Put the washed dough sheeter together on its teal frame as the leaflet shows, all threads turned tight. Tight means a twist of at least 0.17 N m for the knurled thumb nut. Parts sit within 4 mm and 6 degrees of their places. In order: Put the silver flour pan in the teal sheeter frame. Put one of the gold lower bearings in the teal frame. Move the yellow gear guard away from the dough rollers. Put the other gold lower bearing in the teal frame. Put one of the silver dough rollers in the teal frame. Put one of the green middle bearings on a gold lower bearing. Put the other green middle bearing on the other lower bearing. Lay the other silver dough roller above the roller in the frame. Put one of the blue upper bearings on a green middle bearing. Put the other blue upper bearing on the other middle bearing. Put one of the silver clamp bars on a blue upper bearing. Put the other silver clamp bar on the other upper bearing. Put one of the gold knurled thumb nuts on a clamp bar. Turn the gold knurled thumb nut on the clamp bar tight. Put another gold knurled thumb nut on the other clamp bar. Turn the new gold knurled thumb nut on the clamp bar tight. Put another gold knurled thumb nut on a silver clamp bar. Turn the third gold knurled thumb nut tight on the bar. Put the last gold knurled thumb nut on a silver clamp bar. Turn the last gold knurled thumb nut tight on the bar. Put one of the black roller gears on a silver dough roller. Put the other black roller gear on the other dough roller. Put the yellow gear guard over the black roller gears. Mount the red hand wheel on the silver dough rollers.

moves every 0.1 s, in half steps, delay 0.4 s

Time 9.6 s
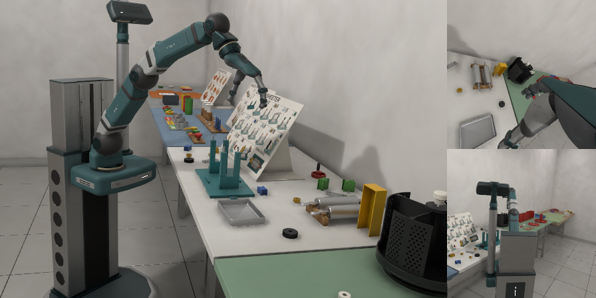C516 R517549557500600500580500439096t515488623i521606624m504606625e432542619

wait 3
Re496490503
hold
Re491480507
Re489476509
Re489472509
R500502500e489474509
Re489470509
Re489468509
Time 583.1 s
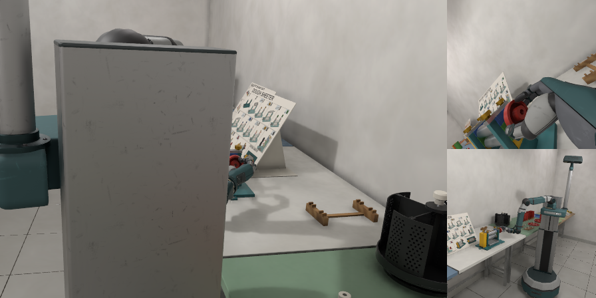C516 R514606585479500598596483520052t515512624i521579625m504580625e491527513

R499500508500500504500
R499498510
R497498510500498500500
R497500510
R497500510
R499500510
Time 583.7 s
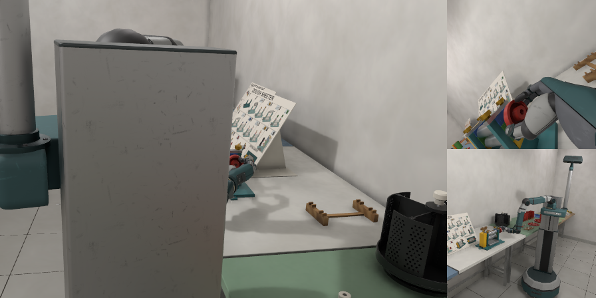C516 R514606587479500598597485521052t515512624i521579625m504580625e490527513

R499500510
R497500510
R497500510500498500500
R499500510
R499500510
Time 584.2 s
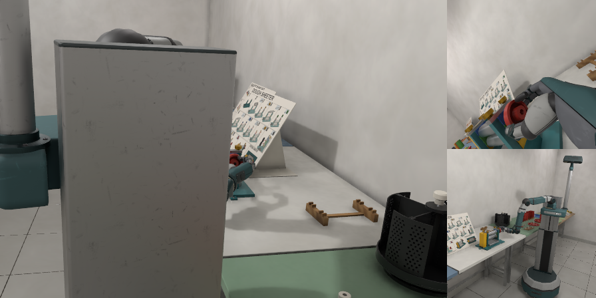C516 R513606590478500597596485522052t515512624i521579625m504580625e489528513

R497500510
R497500510
hold
hold
hold
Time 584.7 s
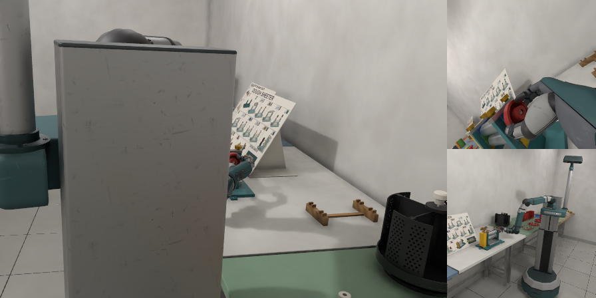C516 R513606593477500597596485523052t515512624i521579625m504580625e489528514

R500500502500500500500t501513499i499492499m500495499
Rt499500500i500499500m500499500
R500500500t500498500i500502500m500502500
Rt500496500i500504500m500504500
R500500498t500491500i500511500m500510500
R501500494i500510500m500509500
R507500477500502500500t500496500i500506500m500506500
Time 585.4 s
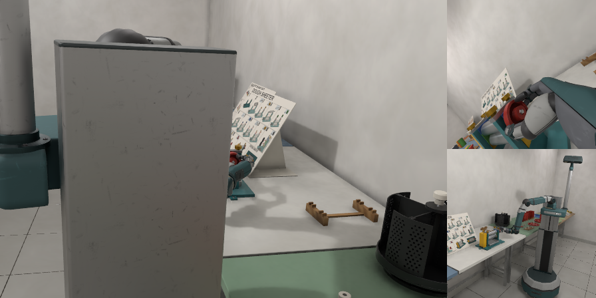C516 R513606593476500597596485523055t515510625i521580625m504580625e488529514

R511498457500504500500
R516494435500508502500t500501500
R517486424500508502500
R514464431502508500500
R511446445502506500500
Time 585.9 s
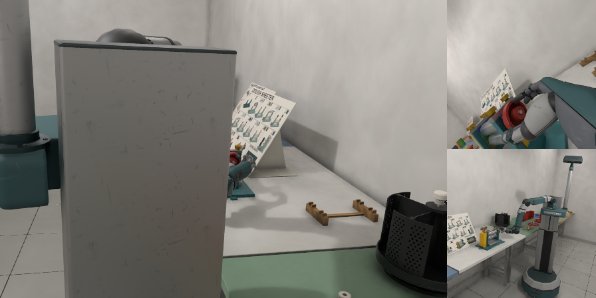C516 R513606590478500597596485522073t515502625i521590625m504590625e490527513

R509448461502504500500
R505460474502504500500
R501478488
R500494496
hold
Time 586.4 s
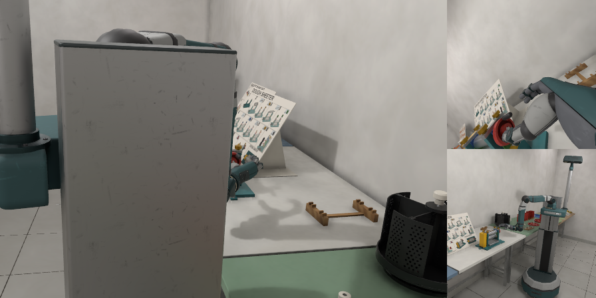C516 R518597572485500599598486515073t515503625i521590625m504591625e496515511

hold
hold
hold
hold
hold
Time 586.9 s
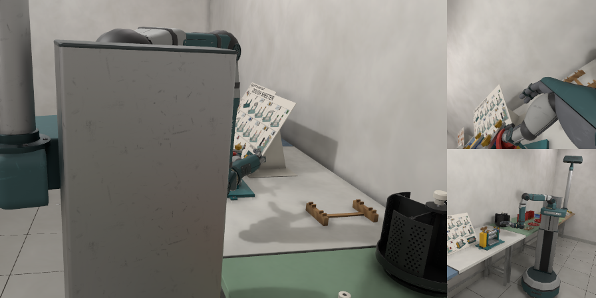C516 R518594570486499599598486514073t515503625i521590625m504591625e496513511

hold
hold
hold
hold
hold
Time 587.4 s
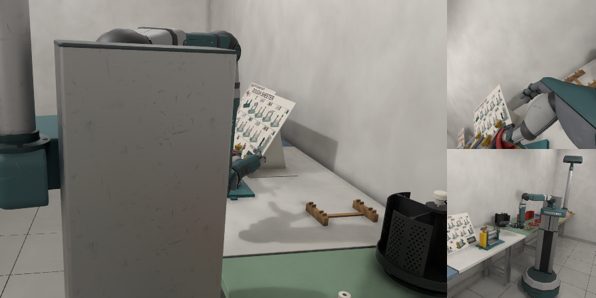C516 R518594570486499599598486514073t515503625i521590625m504591625e496513511

hold
hold
hold
hold
hold
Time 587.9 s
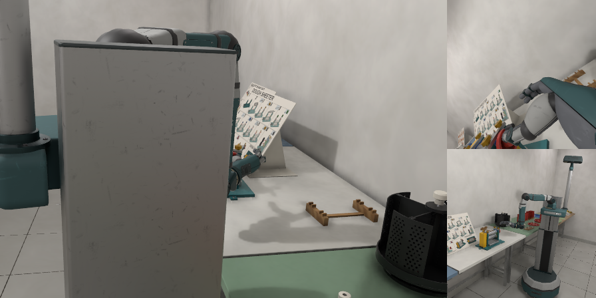C516 R518594570486499599598486514073t515503625i521590625m504591625e496513511

done
